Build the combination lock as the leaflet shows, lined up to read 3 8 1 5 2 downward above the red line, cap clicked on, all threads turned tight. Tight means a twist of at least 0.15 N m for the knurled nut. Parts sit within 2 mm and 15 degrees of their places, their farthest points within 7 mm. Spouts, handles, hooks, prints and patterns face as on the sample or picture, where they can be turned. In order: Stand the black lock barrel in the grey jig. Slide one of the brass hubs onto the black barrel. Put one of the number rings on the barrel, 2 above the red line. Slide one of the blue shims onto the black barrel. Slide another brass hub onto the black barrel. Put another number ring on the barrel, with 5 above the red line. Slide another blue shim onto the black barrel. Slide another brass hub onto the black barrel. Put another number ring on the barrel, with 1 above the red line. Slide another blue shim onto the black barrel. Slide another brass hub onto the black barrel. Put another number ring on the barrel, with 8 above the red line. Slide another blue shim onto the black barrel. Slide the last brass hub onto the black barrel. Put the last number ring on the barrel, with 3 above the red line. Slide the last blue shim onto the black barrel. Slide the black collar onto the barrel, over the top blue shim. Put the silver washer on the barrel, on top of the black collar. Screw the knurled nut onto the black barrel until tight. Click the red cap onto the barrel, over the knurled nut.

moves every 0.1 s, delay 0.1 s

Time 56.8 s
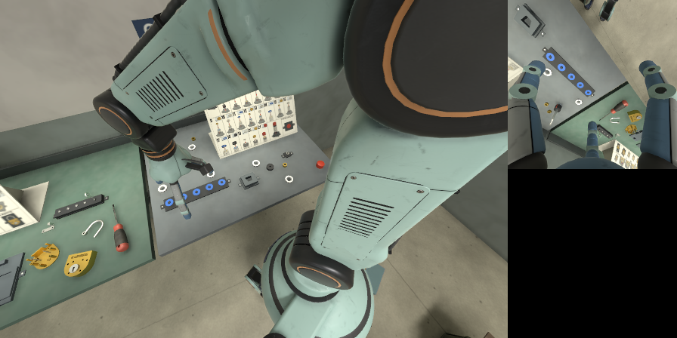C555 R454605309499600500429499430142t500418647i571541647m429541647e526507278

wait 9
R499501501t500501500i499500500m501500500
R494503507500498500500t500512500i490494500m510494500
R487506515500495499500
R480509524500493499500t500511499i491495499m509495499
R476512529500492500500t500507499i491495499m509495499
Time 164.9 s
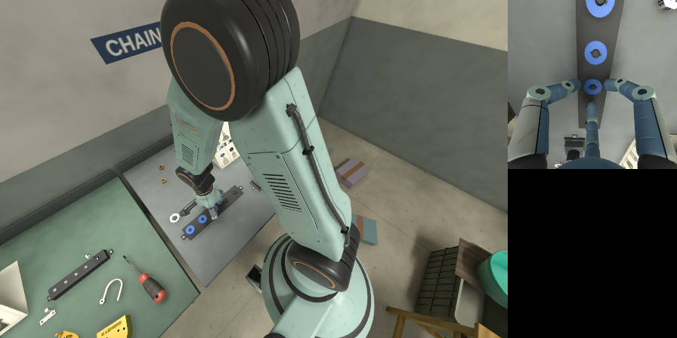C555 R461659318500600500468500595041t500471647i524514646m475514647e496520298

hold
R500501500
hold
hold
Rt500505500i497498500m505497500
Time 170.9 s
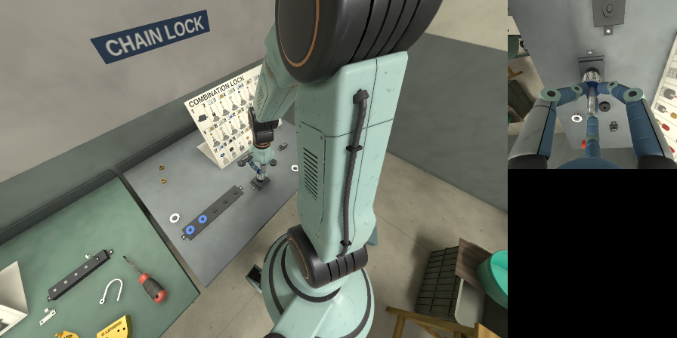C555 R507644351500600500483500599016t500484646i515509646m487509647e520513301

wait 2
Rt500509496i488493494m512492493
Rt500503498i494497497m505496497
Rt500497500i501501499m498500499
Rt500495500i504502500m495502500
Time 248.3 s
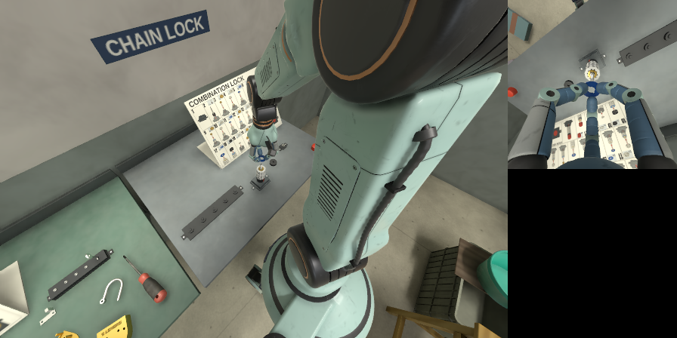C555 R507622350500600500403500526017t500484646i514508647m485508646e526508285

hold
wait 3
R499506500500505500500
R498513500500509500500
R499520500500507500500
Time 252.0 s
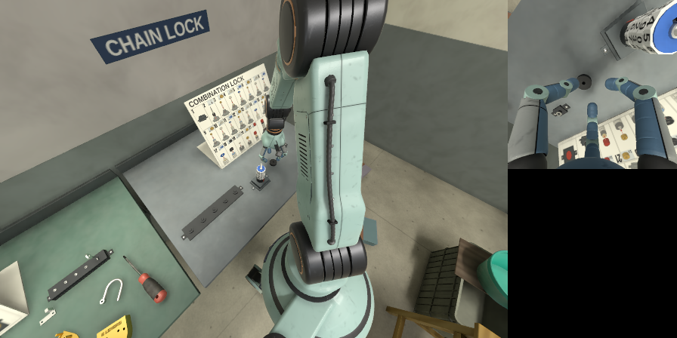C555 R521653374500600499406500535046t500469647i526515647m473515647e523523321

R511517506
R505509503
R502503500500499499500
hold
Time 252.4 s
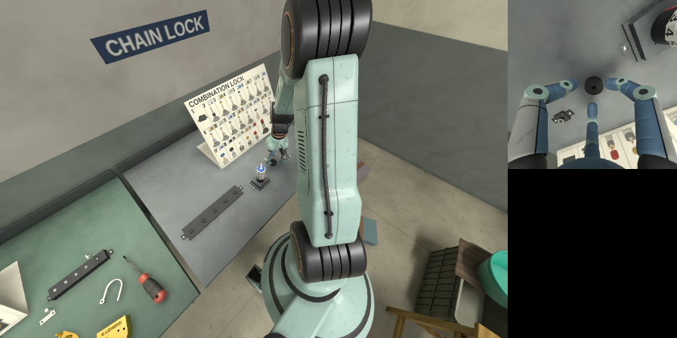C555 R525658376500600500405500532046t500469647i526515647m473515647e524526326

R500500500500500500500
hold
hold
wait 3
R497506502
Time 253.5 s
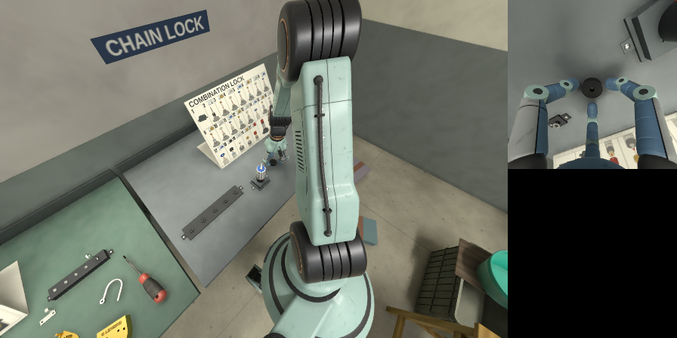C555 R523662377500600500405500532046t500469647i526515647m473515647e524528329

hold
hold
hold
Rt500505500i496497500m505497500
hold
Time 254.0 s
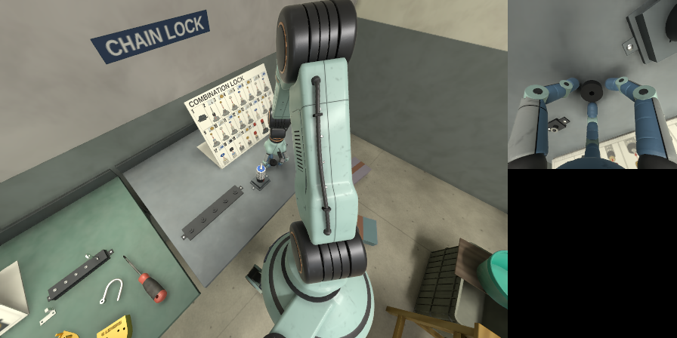C555 R523664377500600500405500532045t500469647i526515647m474515647e523529330

Rt500505500i496497500m505497500
Rt500505500i495498500m505497500
Rt500505500i495498500m505497500
Rt500505500i495498500m505497500
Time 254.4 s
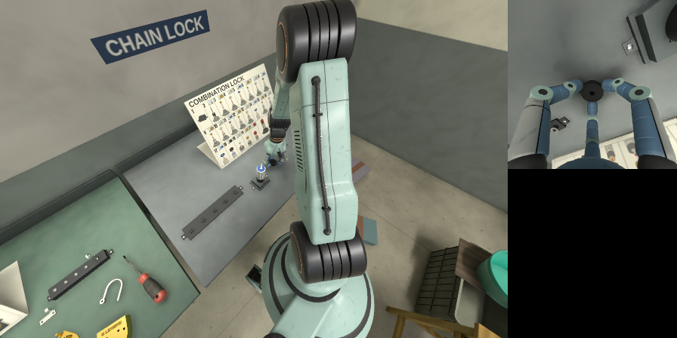C555 R523664377500600500405500532032t500476647i521512647m480512647e523529330

Rt500502499i497498498m504497498
Rt500508497i490494495m511493494
Rt500513494i483490491m518489490
Rt500516493i481489490m520489489
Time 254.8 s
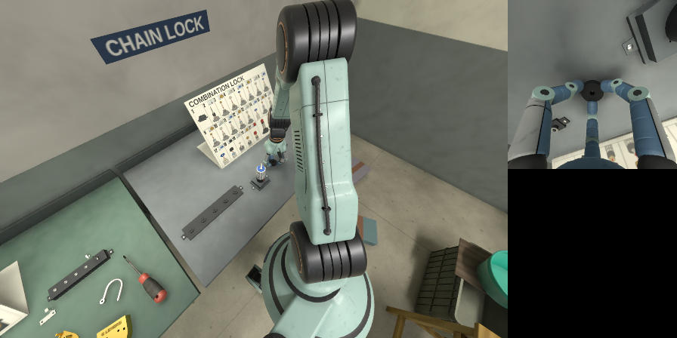C555 R523664377500600500405500532029t500477647i520511646m481511647e523529330

Ri481490490
hold
hold
R500490500t500510496i487494494m513491493
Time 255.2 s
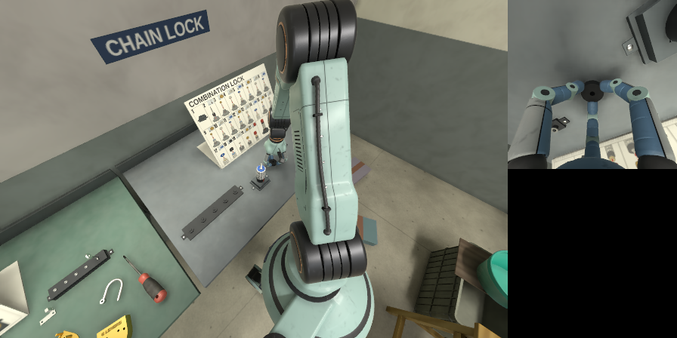C555 R523664377500600500405500532028t500478646i519510646m481511647e523529330

R499478499
R494463495500501500500
R489453490500502500500t500510496i487494494
R485448484500502500500i486494493m515491492
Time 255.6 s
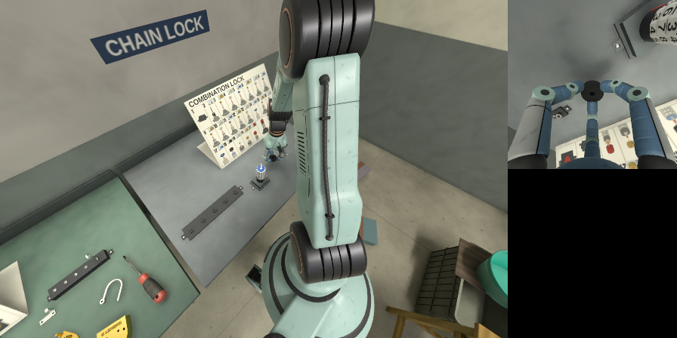C555 R521649375500600500406500533029t500477646i519511646m481511647e523521319

R481448478500502500500t500512494i484492492m517490491
R479449472t500514494i483491491m519489490
R479455468i482491490m520488489
R482466465499499500500t500514494i482491491
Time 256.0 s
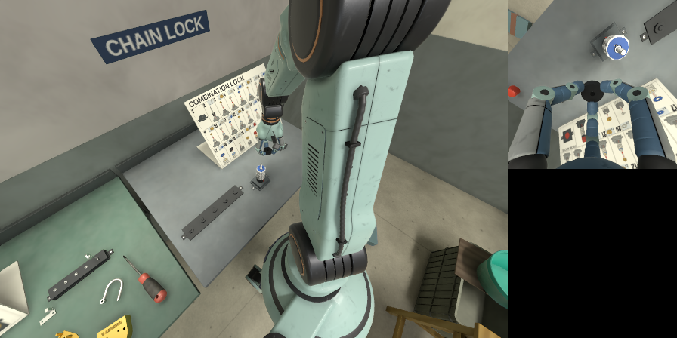C555 R512627363500600501406500535028t500478646i519511646m481511647e524511297

R485477465499498500500
R490487473499498500500
R493493482499498500500
R496498492
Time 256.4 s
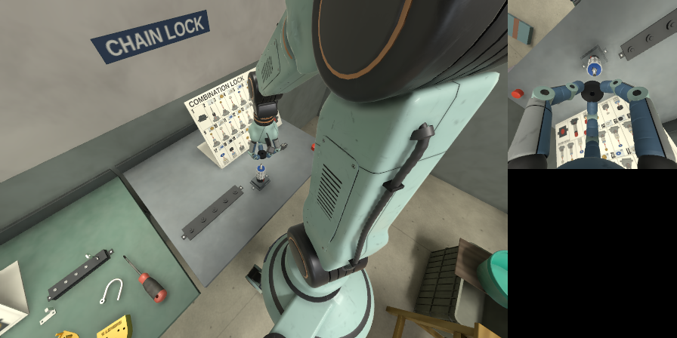C555 R507620351500600501405500532028t500478646i519511646m481511647e526507284

hold
R500500500
hold
hold
hold
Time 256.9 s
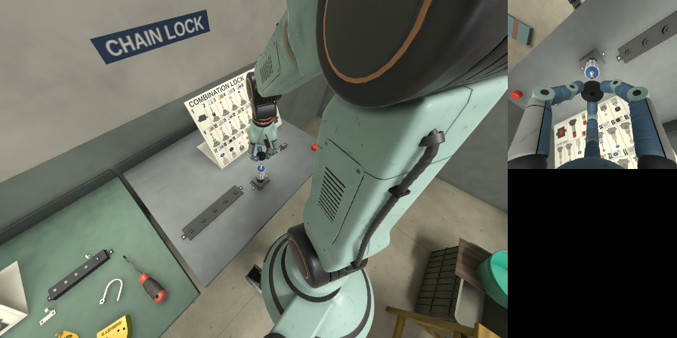C555 R507620350500600500405500532028t500478646i519511646m481511647e526507284

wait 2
R501507499
R501515499
R501520500
R500522500
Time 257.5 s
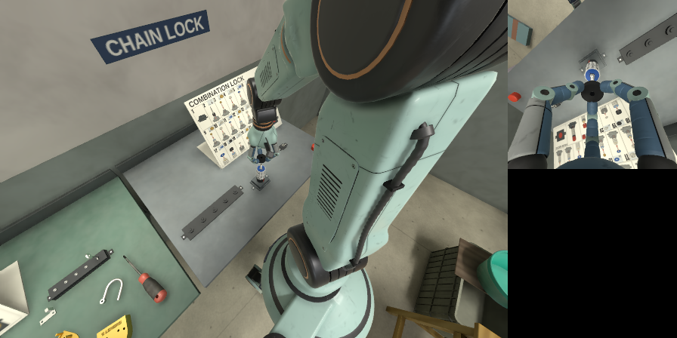C555 R507625350500600500405500532028t500478646i519511646m481511647e525508286

R500518499
R500513499
R500506500
hold
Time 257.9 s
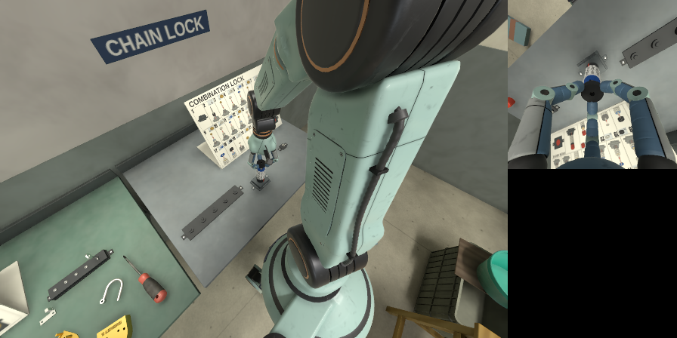C555 R507632350500600500405500532028t500478646i519511646m481511647e524509291

hold
hold
R500507500
R500513500i482492491
R500513500
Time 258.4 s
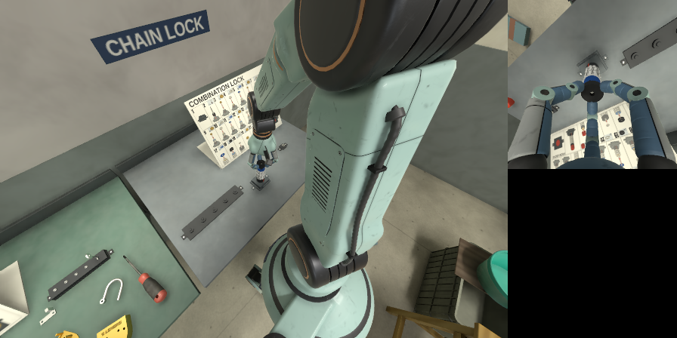C555 R507633350500600500405500532028t500478646i519511646m481511647e523509292

R500510500
R500505500
hold
hold
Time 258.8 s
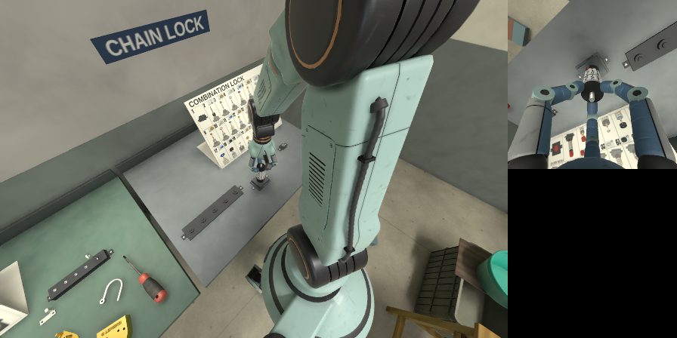C555 R507637350500600500405500532028t500478646i519511646m481511647e522510295

Rt500513494i483493492m518489490
Rt500502501i493498499m509494497
Rt500480506i515510506m485508505
Rt500454504i540524504m467519505
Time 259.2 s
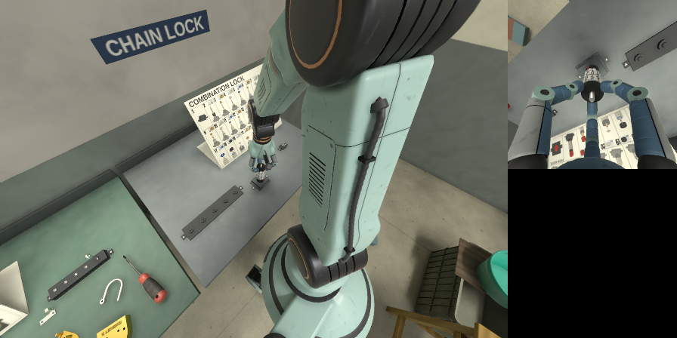C555 R507637350500600500405500532033t500474648i520512648m479511648e522510295

Rt500446499i547527500m457526502
Rt500464496i534519496m465521497
Rt500482496i521511495m475515494
Rt500492498i510505497
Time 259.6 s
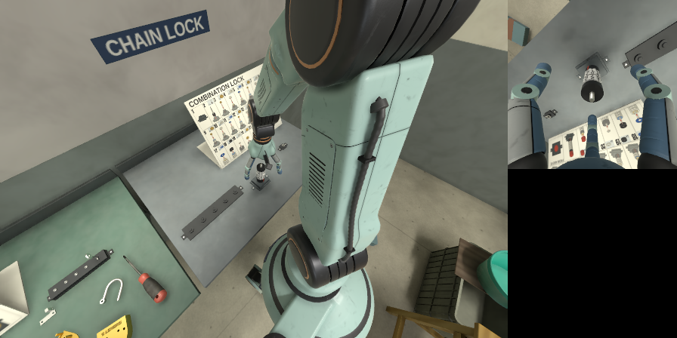C555 R507637350500600500405500532131t500423648i563537649m439535650e522510295

hold
Rt500499499i501500499m499501499
R500495500500500501500t500513499i491495499m510495499
R500486500m510494500
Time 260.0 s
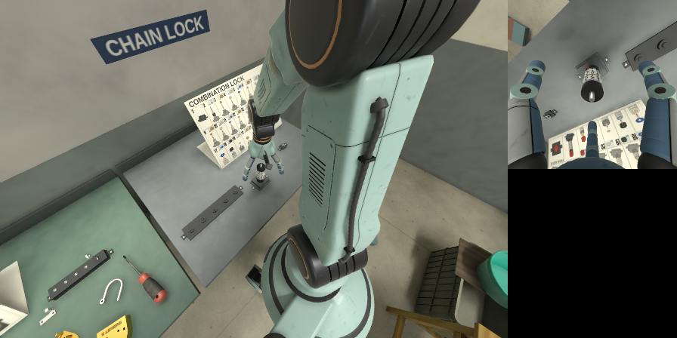C555 R507637350500600500405500532141t500421647i568539647m432539647e523510294

R501480504500501500500t500512499i491495499m509495499
R501479510500503500500t500507500i490494500m509494500
R502487520500506500500t500505500i490494500m510494500
R505498532500508500500t500505500i489494500m510494500
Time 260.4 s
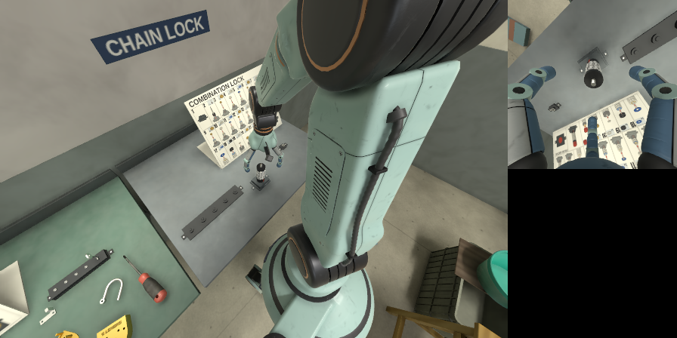C555 R508629354499600500406499535115t500434647i556533647m444533647e524509291

R509508538500507500500t500505500i490494500m510494500
R514515538500505500500t500507500i490494500m510494500
R517518534t500508500i489494500m510494500
R520520530t500509500i490494496m510494496
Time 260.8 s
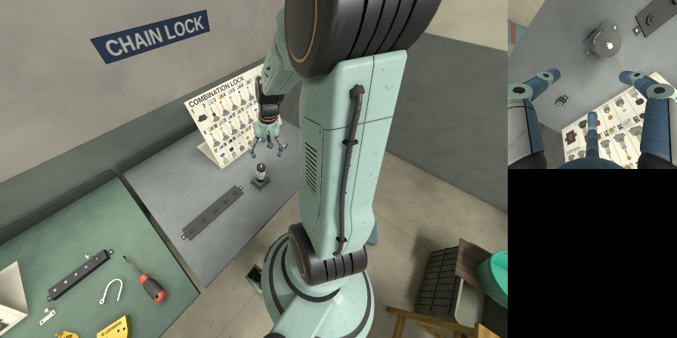C555 R513634371499600500410499544088t500442647i543525647m457525647e523515307

R522522529500499500500t500509500i490494492m510494492
R522524529500497500500t500509500i488493487m511494488
R522524528501497500500t500509499i489494490m511494490
R523523527501497500500t500512492i490494493m510494493
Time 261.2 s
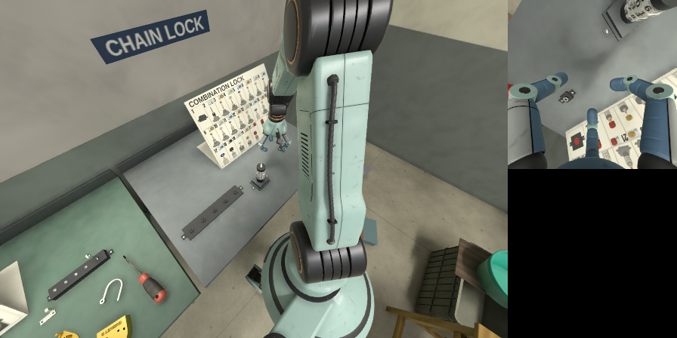C555 R523644384499600499409499541059t500454646i528516635m471517636e525523322

R524523526501496499500t500512489i491495498m509495497
R523524526501496499500t500512488i495497499
R522524526501496500500t500511493i496497500m505497500
R521522524501496500500t500508496i497498500m504498500
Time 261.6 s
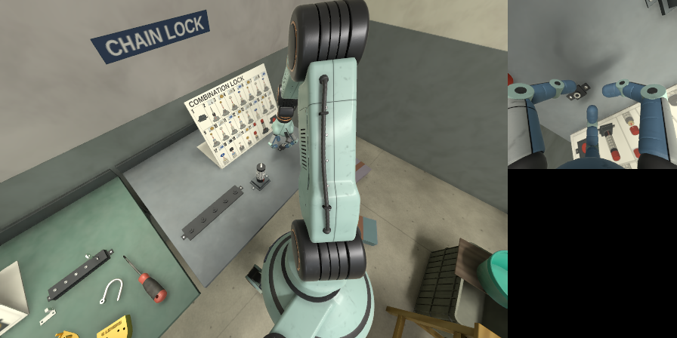C555 R533654396499600500406499535036t500469634i520512633m480512633e530532334

R517517519501497500500t500506499
R512512513500498500500t500505500i498499500
R506507507t500505500
R502503503t500503499i498499499m501499499
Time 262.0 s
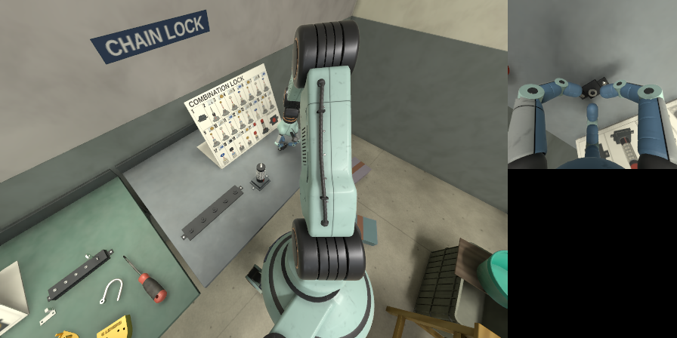C555 R539660402499600499405499532028t500476633i518510633m482510633e532538340

Rt500505498i494497497m506497497
Rt500502499i497499498m503498498
Rt500504498i494497497m506496497
Rt500500501i503502502m497502502
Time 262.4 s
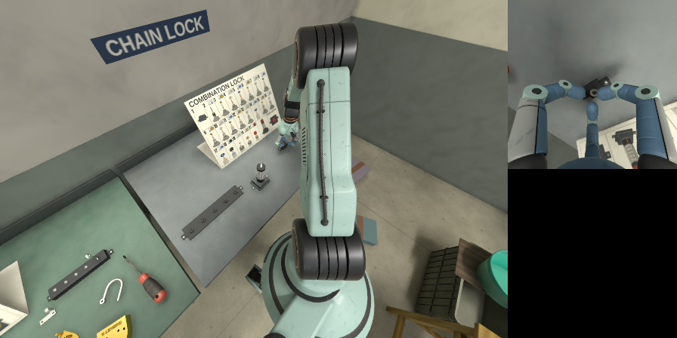C555 R539660402499600500405499532019t500480631i514508631m486508631e533539341

hold
hold
Rm498501501
hold
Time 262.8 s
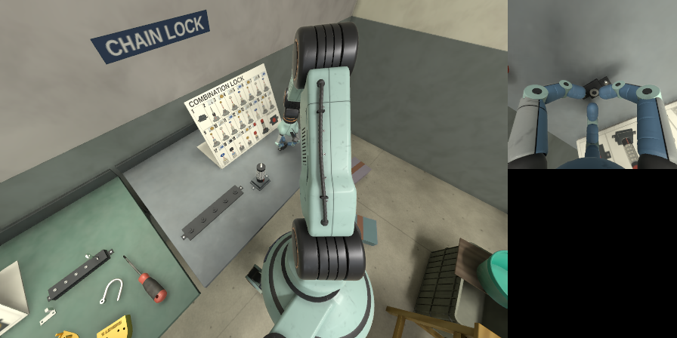C555 R539660402499600500405499532024t500480632i517510633m483510633e532538340

hold
R498504503
R495508505501499499500
R496510503
R499509501
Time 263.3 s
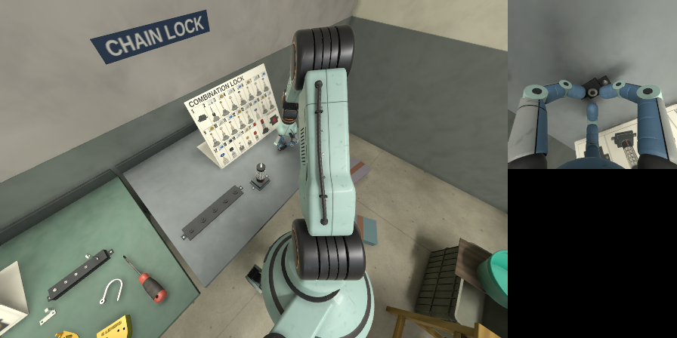C555 R538663403500600500405500532024t500480632i517510633m483510633e532540342

R500506500
hold
hold
hold
Rt500505500i496497500m504497500
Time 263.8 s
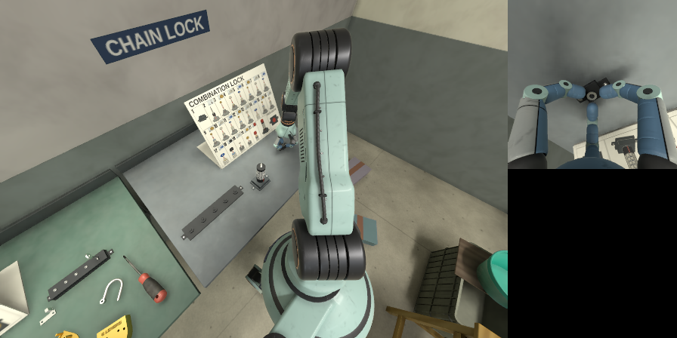C555 R538664403500600501405500532024t500480632i517510633m483510633e532541343

hold
Rt500505500i496497500m504497500
Rt500504500i495498500m505498500
Rt500504500i495498500m505498500
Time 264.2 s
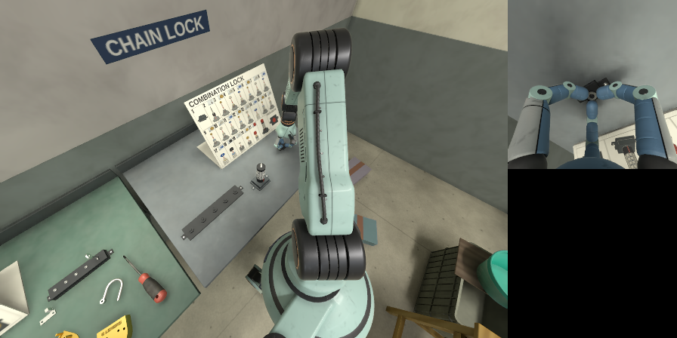C555 R538664403500600501405500532013t500486632i513507633m487507633e532541343

Rt500504500i495498500m505498500
Rt500499500i498498500m501500500
Rt500501498i497498497m503498497
Rt500503497i495497496m505497496
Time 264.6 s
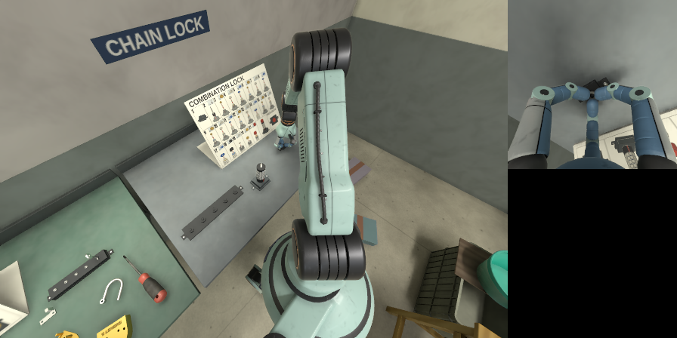C555 R538664404500600501405500531009t500487633i510506633m490506633e532541343

Ri496498497m504497497
hold
hold
R500491500
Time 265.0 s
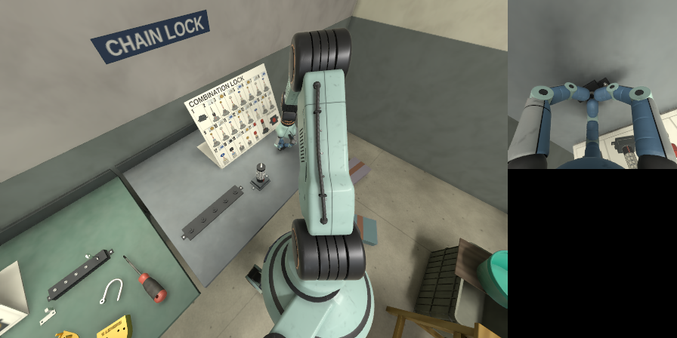C555 R538664403500600501405500531008t500487632i510506632m490506632e532541343

R500482499
R496475492
R490473483499501500500
R483473471
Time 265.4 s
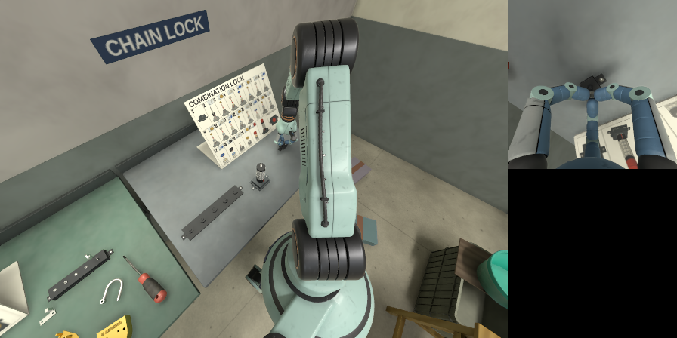C555 R535655400500600500405500532008t500487632i510506633m490506633e530534336

R478475461
R475475455
R474476454
R473476453
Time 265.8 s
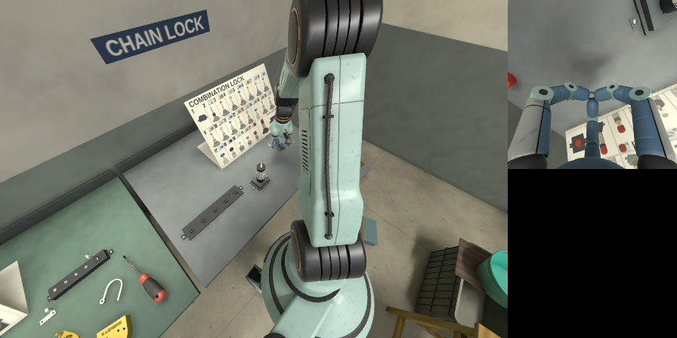C555 R525644381500600501405500532008t500487632i510506633m490506633e525521320

R473477454
R474477455i497497497m503496497
R474477456
R478481462
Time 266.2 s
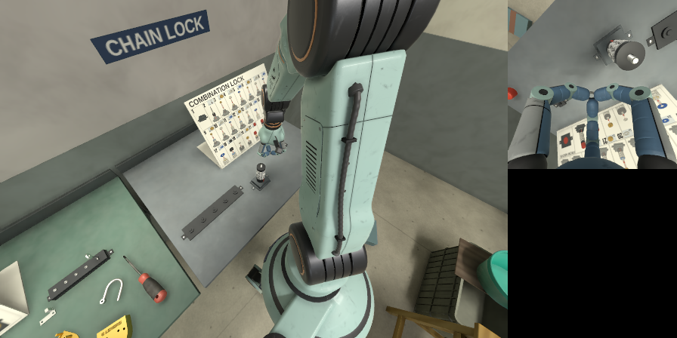C555 R514634362500600501405500532008t500487632i510506632m490506632e523512300

R482484469
R487489479
R491493486
R496497493
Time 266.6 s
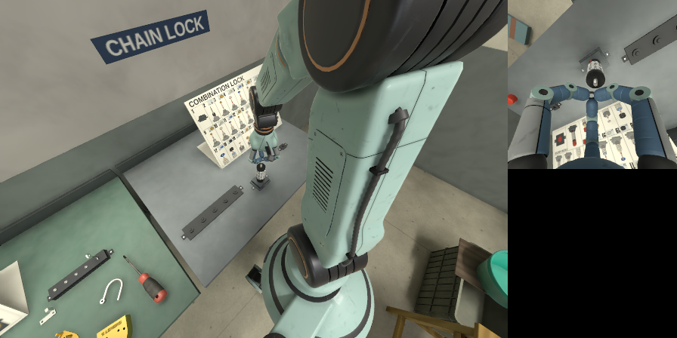C555 R508629352500600500405500532008t500487632i510506632m490505632e524509291

hold
hold
hold
hold
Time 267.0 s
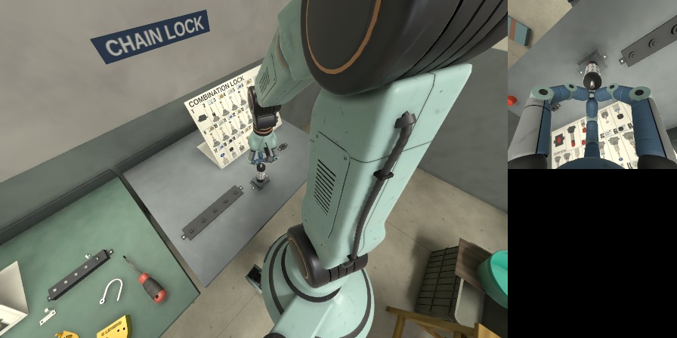C555 R507629350500600500405500532008t500487632i510506632m490505632e524509289

hold
Ri498497498m503497498
hold
hold
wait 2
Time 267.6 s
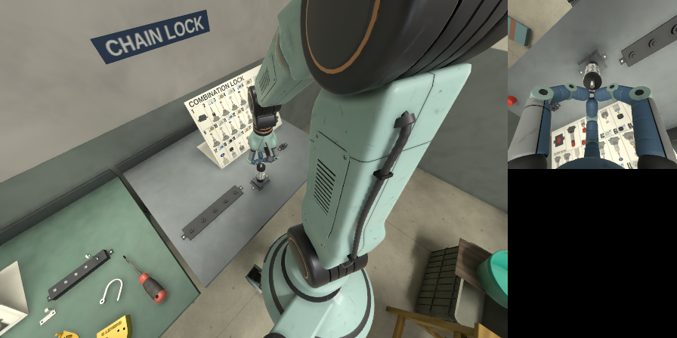C555 R507629350500600500405500532008t500487632i510506632m490505632e524509289

hold
R499508500
R499515501
R499516501
R500513500501500500500
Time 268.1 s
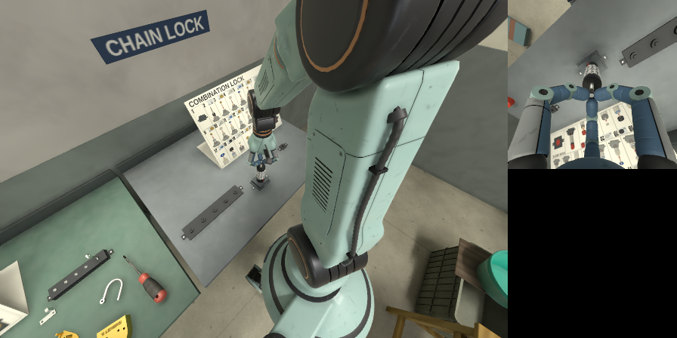C555 R507633351500600500405500532008t500487632i510506632m490505632e523510293

R500508499
hold
hold
hold
